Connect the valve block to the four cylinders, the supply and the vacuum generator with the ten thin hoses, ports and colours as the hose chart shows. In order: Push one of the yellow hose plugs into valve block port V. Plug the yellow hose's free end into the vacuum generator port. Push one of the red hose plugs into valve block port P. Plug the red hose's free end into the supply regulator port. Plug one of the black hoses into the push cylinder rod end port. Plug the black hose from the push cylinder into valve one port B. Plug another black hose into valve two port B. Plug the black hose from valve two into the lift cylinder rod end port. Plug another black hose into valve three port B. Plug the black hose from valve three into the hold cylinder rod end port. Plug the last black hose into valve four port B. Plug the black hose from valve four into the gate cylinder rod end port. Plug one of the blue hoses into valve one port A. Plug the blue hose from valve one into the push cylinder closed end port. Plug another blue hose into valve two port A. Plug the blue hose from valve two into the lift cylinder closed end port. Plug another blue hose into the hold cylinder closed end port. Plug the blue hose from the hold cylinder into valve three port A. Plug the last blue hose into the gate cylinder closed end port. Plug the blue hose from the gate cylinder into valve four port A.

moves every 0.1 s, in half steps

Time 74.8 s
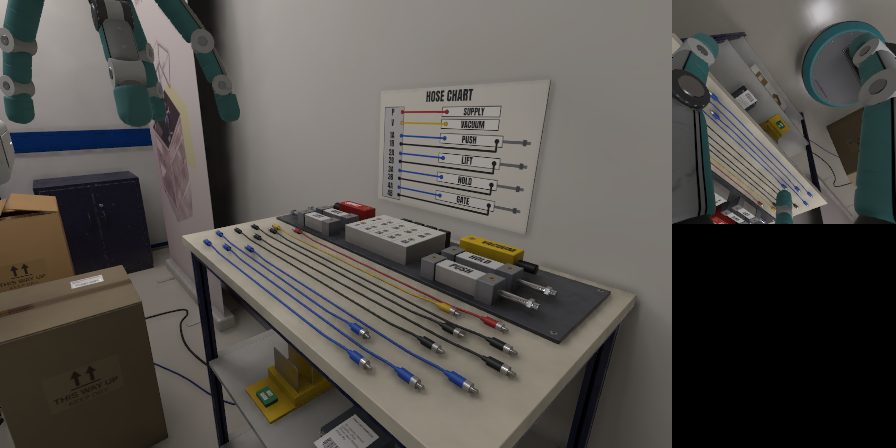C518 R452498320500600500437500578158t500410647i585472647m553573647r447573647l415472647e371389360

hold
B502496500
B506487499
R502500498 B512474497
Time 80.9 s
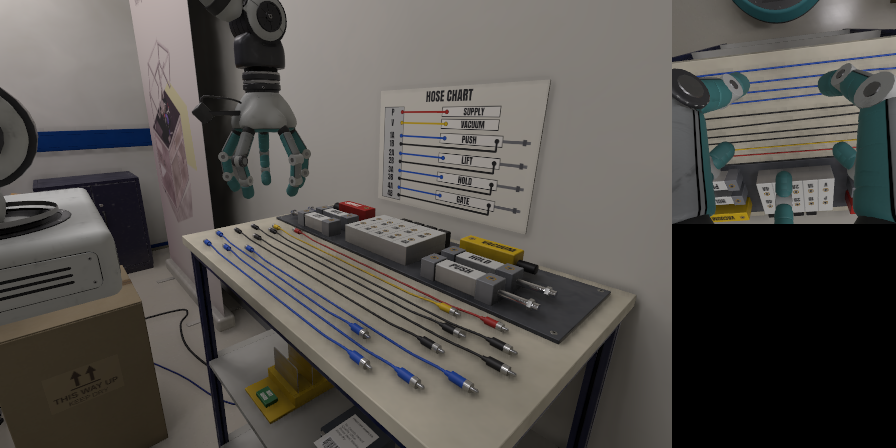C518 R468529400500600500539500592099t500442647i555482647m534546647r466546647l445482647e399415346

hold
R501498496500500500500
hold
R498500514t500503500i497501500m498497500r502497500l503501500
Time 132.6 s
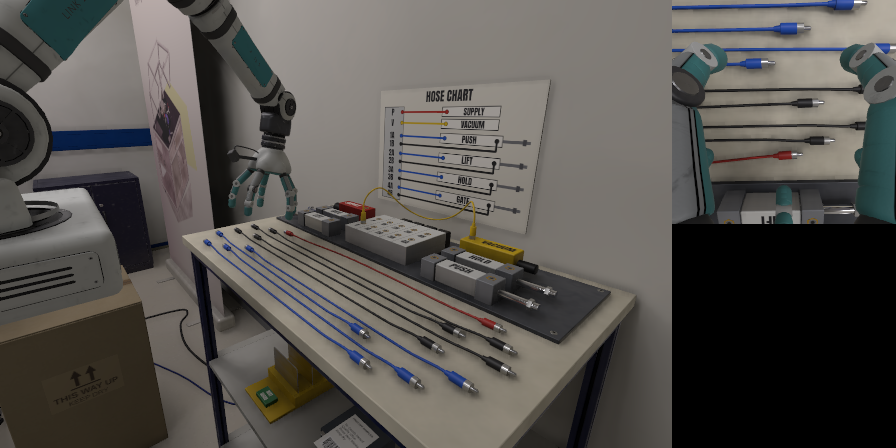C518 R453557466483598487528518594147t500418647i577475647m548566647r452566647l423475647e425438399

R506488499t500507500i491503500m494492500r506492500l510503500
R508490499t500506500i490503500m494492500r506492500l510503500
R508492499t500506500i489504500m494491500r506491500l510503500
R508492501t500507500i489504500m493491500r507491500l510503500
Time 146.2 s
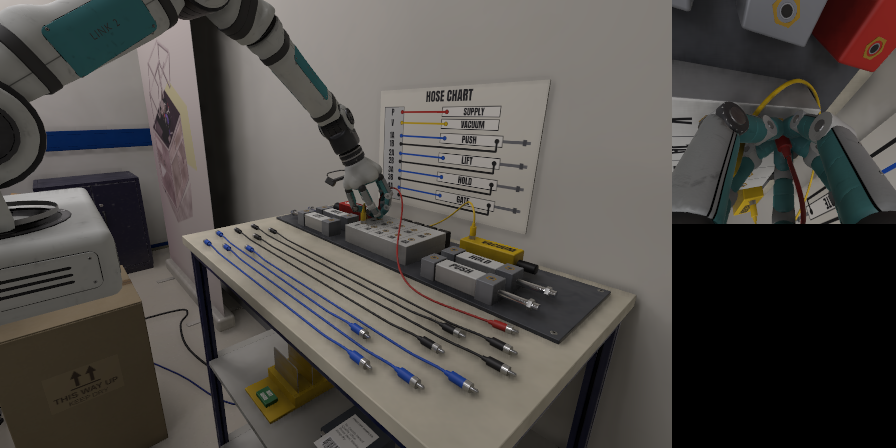C518 R526562470544589506589455506007t500487642i509496645m506507644r493509643l487497646e444451400

hold
R501514496
hold
hold
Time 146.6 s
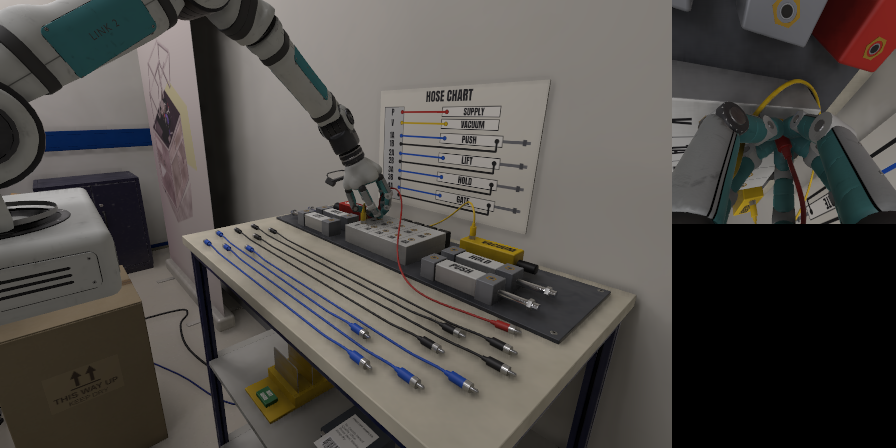C518 R526562470544589506589455506007t500487642i509496645m506507644r493510643l487497646e444451401

R501508496
R501504496i471510476m482477477r516479481l532509475
R500500498t500509495i479508483m487484484r512485487l524506483
R500498498t500499501i497502495m498498496r502497498l507501495
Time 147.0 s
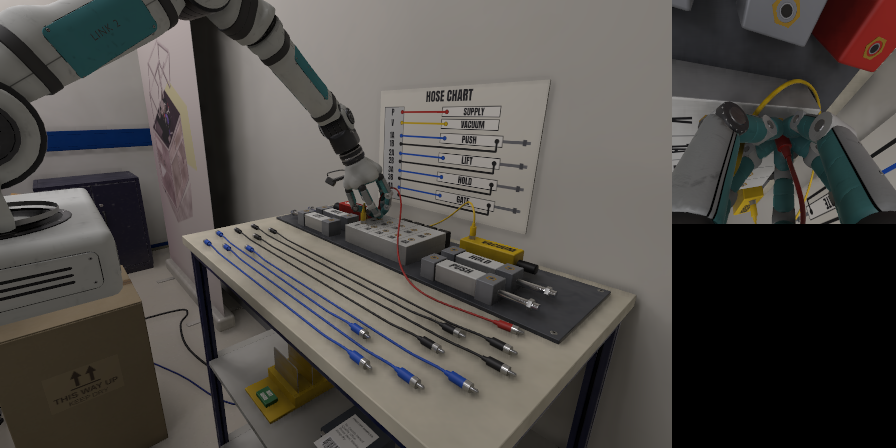C518 R526562470544590505590456506008t500486642i510496645m506508644r493510643l487497646e444451400

R500496498t500492504i510498501m505509501r495507503l494497500
R500496498t500492505i511498502m506510503r494508504l492497501
Rt500492504i512497503m507511503r495509503l492497501
R499498496t500495502i505499501m503505502r498504501l495498501
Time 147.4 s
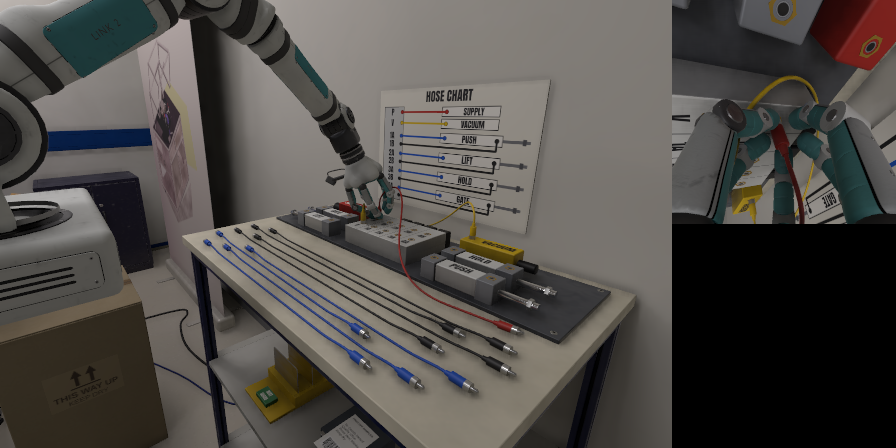C518 R527562470544590505589456506027t500479646i521493647m513518647r487518647l479493646e444451400

Rm501501500l499499500
Rt500496501i499500500l501500500
R499496496
R499470496
R501438496
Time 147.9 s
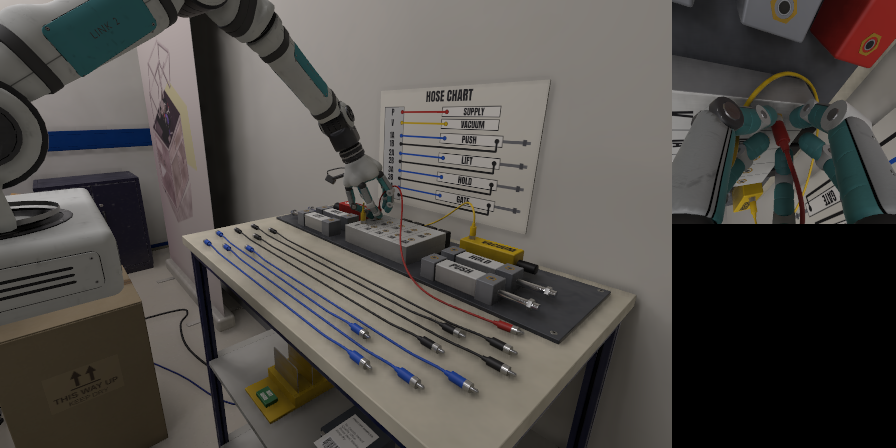C518 R526559470544590505589456506030t500476647i521493647m513518647r487518646l479493646e443450400

R501406494502494502500t500500501
R502390488499486504500t500502500
R510390461497474508500t500503499
R520404432494462511500
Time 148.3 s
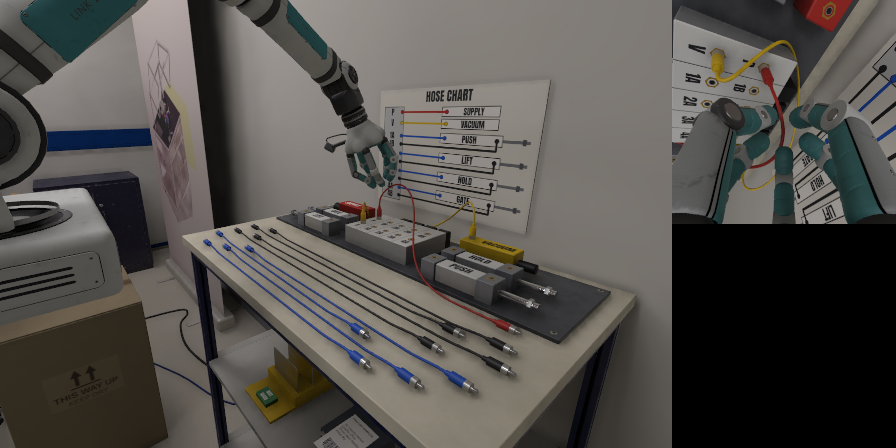C518 R527537467541591509589458516029t500477647i521493647m513518646r487518646l479493646e439440391

R529438407494454513500
R535472396492450513500
R536492392490448513500
R533496394488446510500
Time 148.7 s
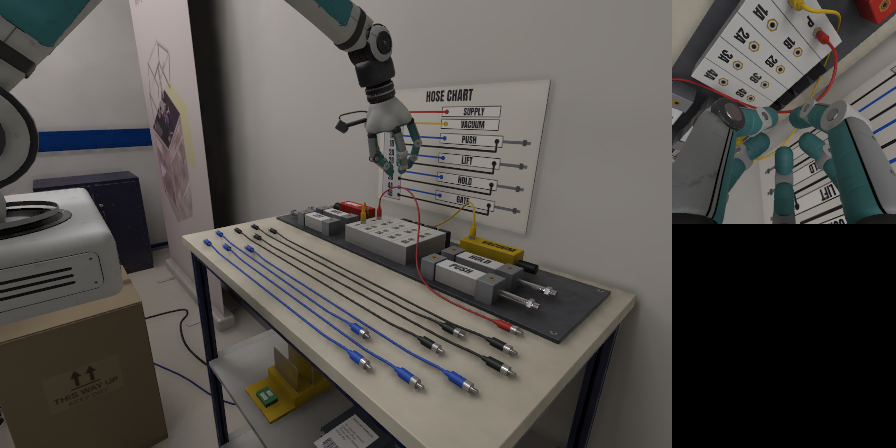C518 R534529446527595517581469550028t500478647i521493647m513518646r487518646l479493646e441433378

R534498392486442510500
R536496386482436510500
R537498380480432509500
R538498378479428507500
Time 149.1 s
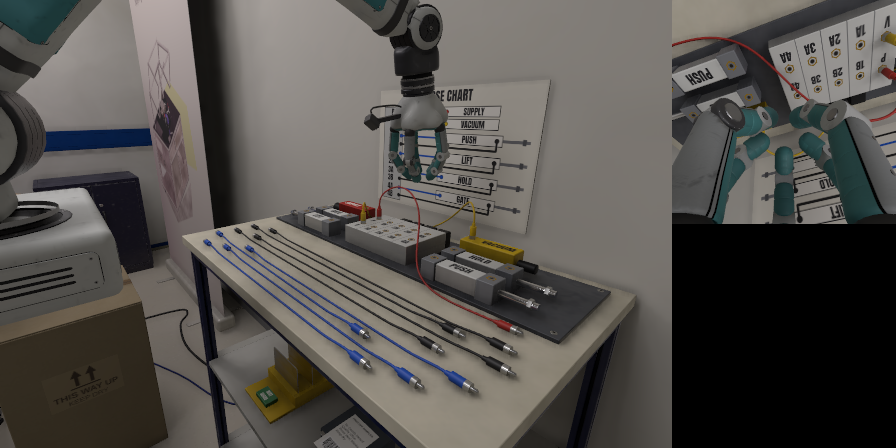C518 R542529421512598514549482585028t500478647i521493647m513518646r487518646l479493646e447434369

R538500378477426505500
R538498378478426501500
R536500376478428497500
R536502376479430493500
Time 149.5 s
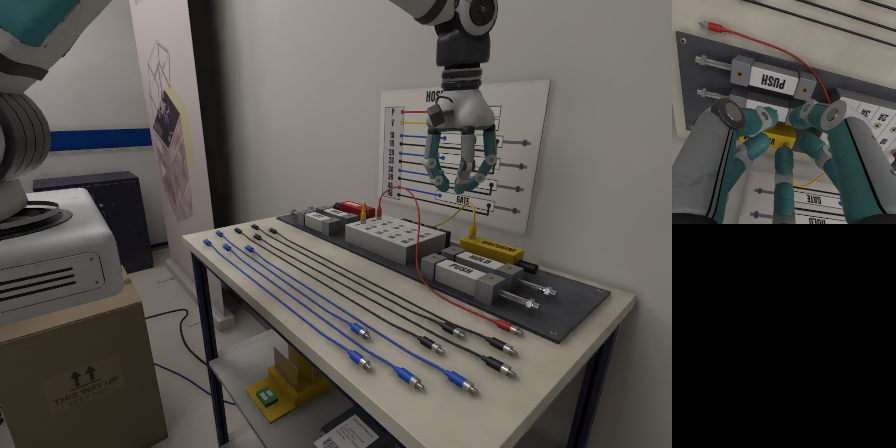C518 R549529397505600504503495600028t500478647i521493647m513518646r487518646l479493646e453436363

R535514382479432493500
R531546397481438491500
R521578422485444490500
R510600457487450490500
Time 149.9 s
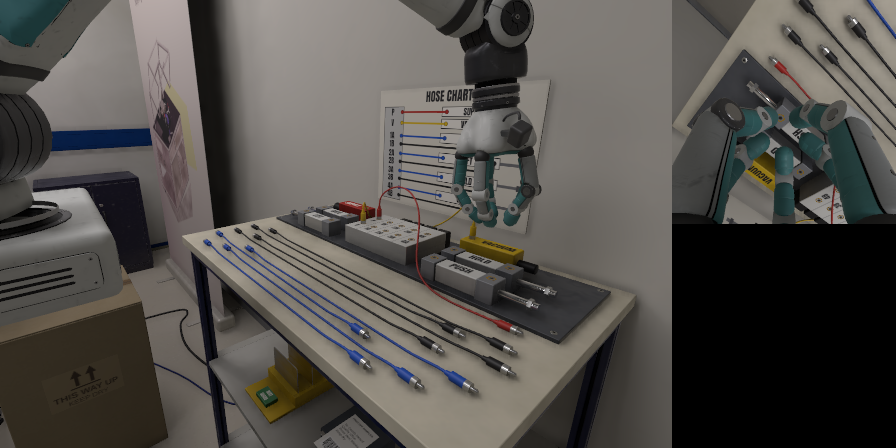C518 R557539371512599494451511586028t500478647i521493647m513518646r487518646l479493646e456438357

R502602484489460490500
R498592498493470491500
R498576502497480493500
R498560502499490496500
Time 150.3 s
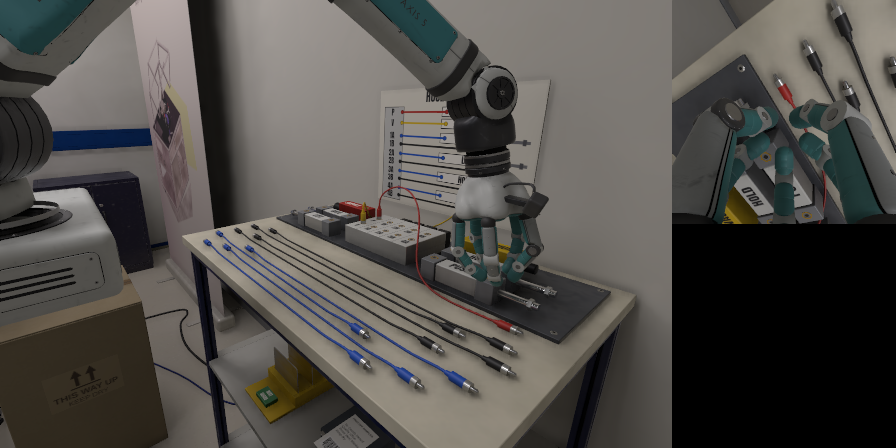C518 R558557368518598493433518572028t500478647i521493647m513518646r487518646l479493646e461443357

R498540502
R498518502
R498504500
hold
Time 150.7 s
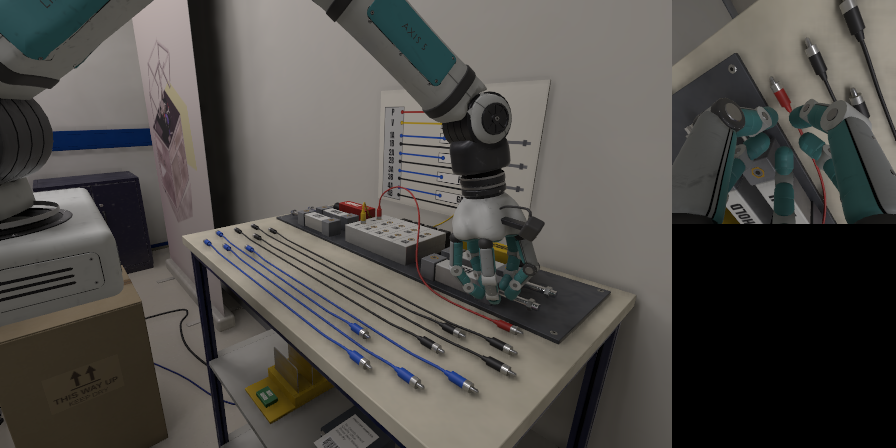C518 R558565369520598493432519571028t500478647i521493647m513518646r487518646l479493646e463445358

hold
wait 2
R496498501
hold
hold
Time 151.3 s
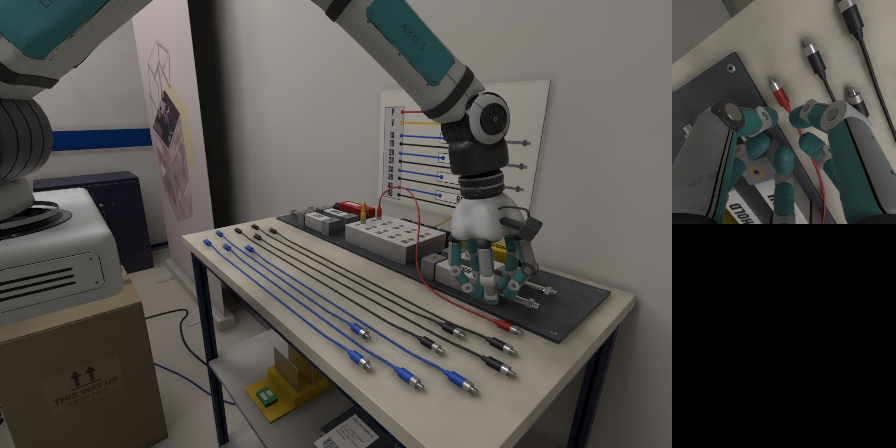C518 R558565369520598493432519571028t500478647i521493647m513518646r487518646l479493646e463445358

hold
R498470500
R498438500
R498414500
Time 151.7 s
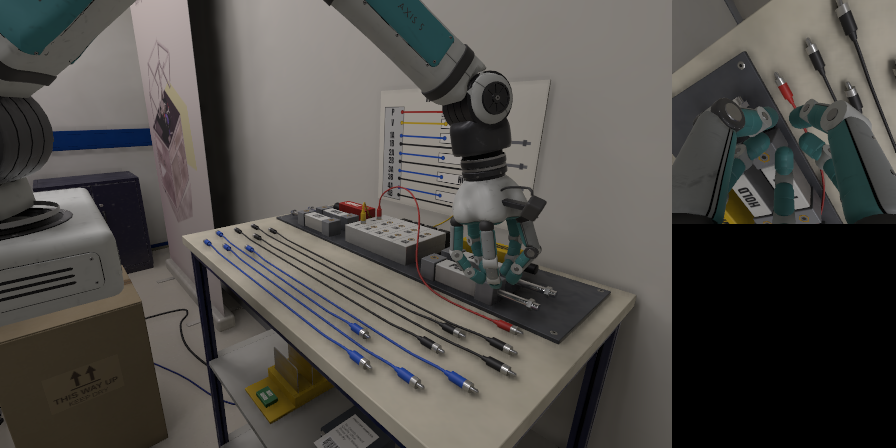C518 R557556369520598493432519571028t500478647i521493647m513518646r487518646l479493646e460442357

R496406499
R498410500
R498422500
R500438498
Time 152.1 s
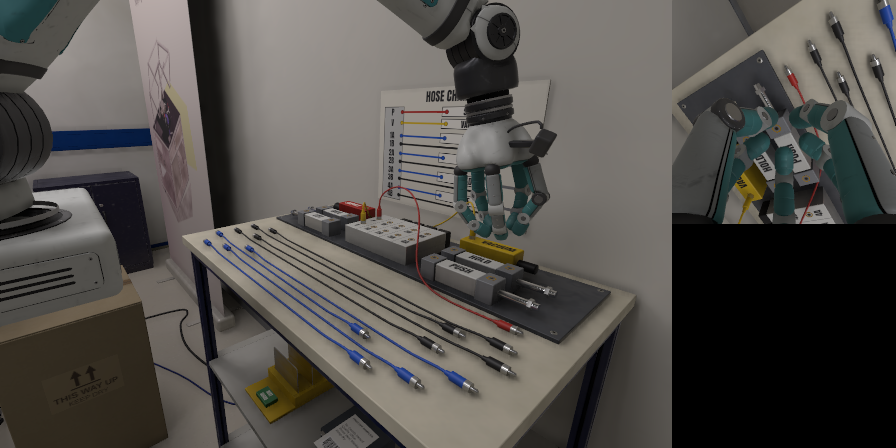C518 R557538369520598493432519571028t500478647i521493647m513518646r487518646l479493646e454436356

R498454498
R498474498
hold
hold
hold
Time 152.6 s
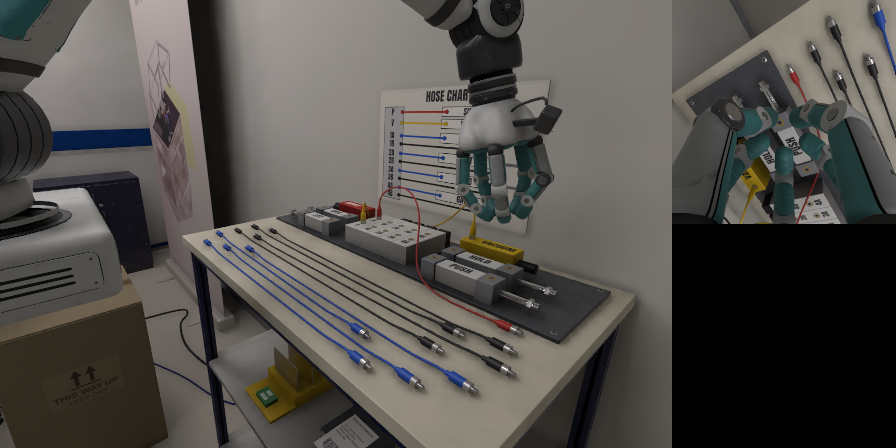C518 R557533369520598493432519571028t500478647i521493647m513518646r487518646l479493646e452434356

R498498500t500499500i502500500m501501500r499501500l498500500
Rt500495500i505499500m503504500r497504500l495498500
Rt500492500i508498500m505507500r495507500l492497500
Rt500490500i510497500m506508500r494508500l490497500
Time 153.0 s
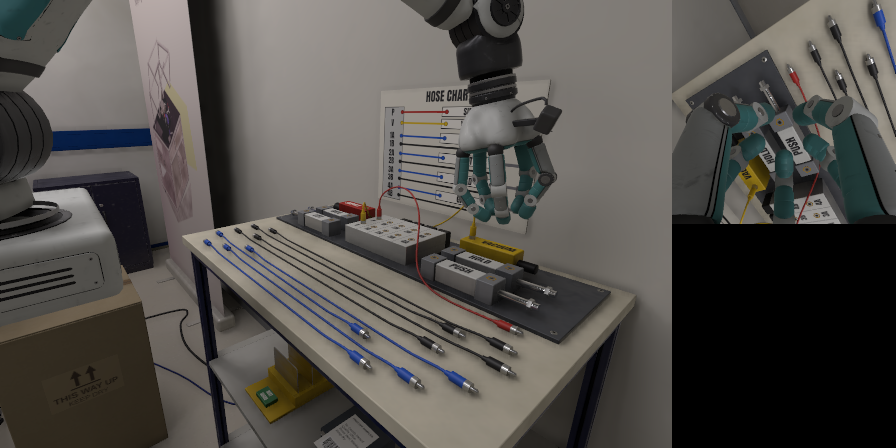C518 R557533369520598493432519571040t500471647i526492647m517523646r484523646l474491646e452434356

Rt500489500i511496500m506509500r493509500l489497500
Rt500489500i511496500m507509500r493509500l489497500
Rt500489500i511496500m507510500r493510500l489496500
Rt500489500i511496500m507510500r493510500l489496500
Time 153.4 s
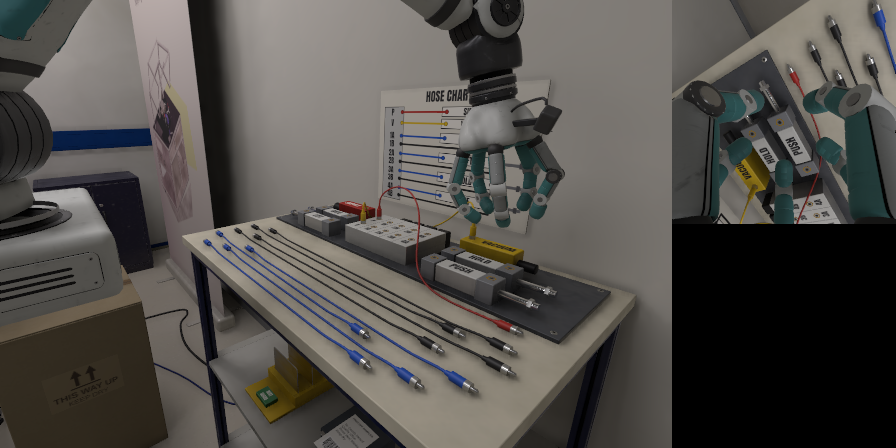C518 R557533369520598493432519571064t500459647i538488647m523532646r477532646l462488646e452434356

Rt500489500i511496500m507510500r493510500l489496500
R496496497t500489500i511496500m507509500r493509500l489496500
R492482489t500489500i511497500m507509500r493509500l489496500
R481468475t500489500i511497500m507509500r493509500l488496500
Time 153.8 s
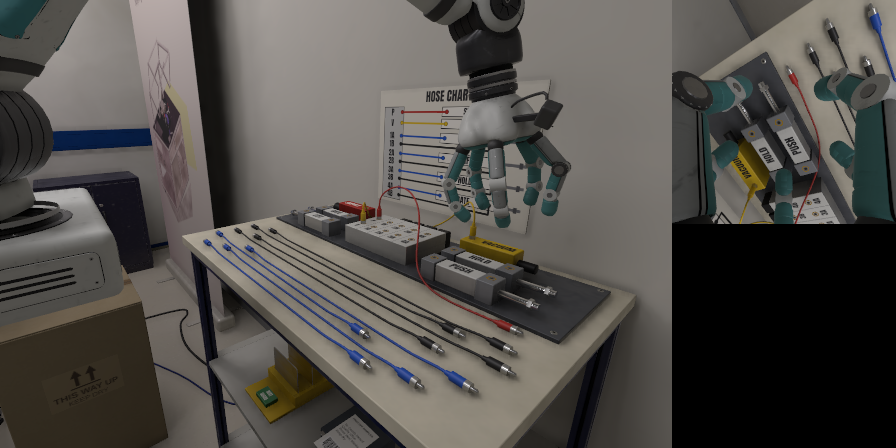C518 R556531367520598493432519571096t500443647i552483647m533545647r467545647l447483647e451433355

R466478453499498504500t500489500i512497500m507510500r493510500l488497500
R457504435499494510500t500490500i512496500m507510500r493510500l489497500
R466546443497488524500t500490500i511496500m507510500r493509500l489497500
R479580463495484538500t500489500i511496500m506509500r494509500l489496500
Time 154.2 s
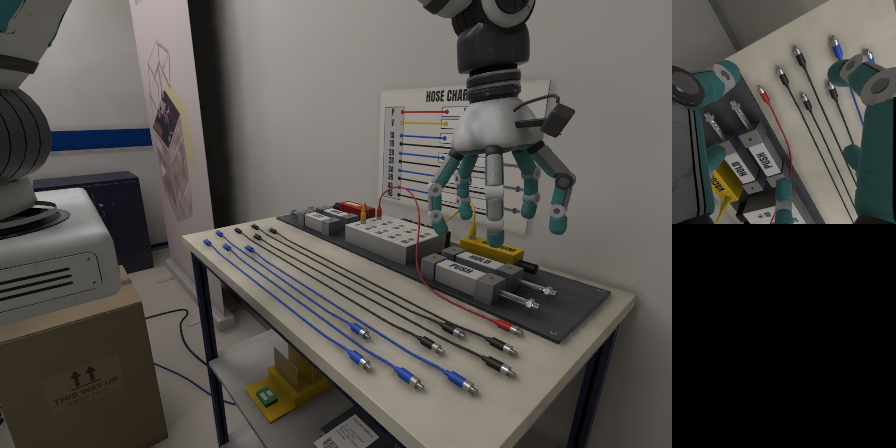C518 R548536356508599492425511566124t500430647i567478647m542557647r459557647l433479647e449432351

R492594483494484540500t500489500i511496500m506509500r494509500l489496500
R499586494493486535500t500488500i511497500m506509500r494509500l489496500
R498572498494488525500t500488500i510497500m507509500r493509500l490497500
R498560498496492516500t500489500i510497500m507509500r493509500l490497500
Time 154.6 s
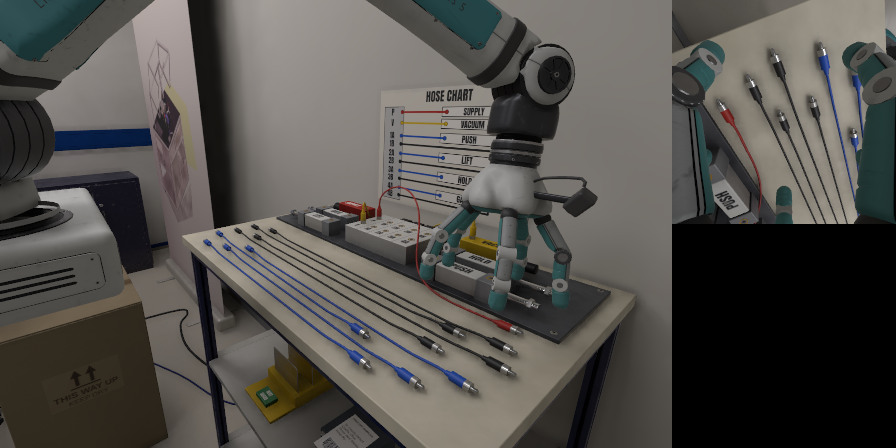C518 R548555354485598487418495558155t500414647i581474647m550569647r450569647l419474647e465446352

R498546498t500494500
R496536499
R496518501500500500500
hold
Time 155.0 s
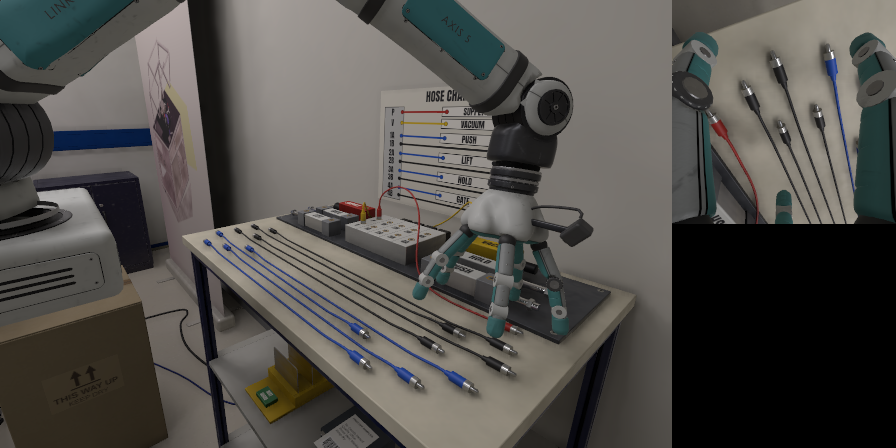C518 R548561354483598487418493557158t500409647i586472647m553573647r447573647l414472647e469451353

hold
hold
R498510500
R498522500
R498528500
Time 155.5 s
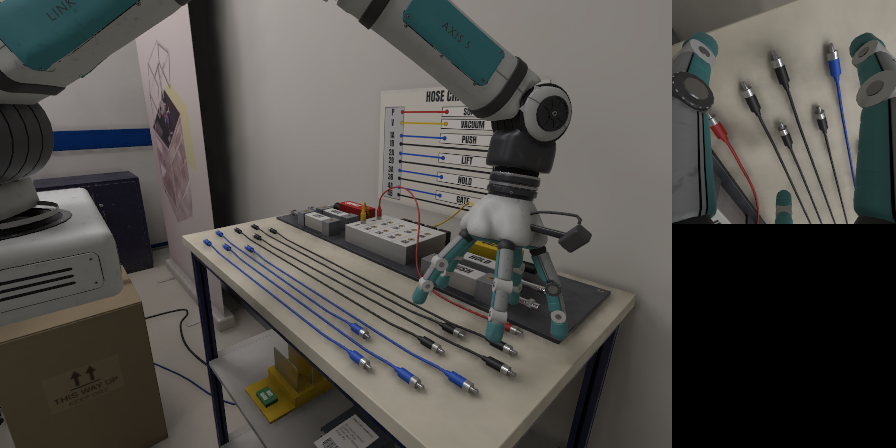C518 R548563354483598487418494557158t500410647i586472647m553573647r447573647l414472647e470452353

R498526500
R496524497
R493524495
R487518492
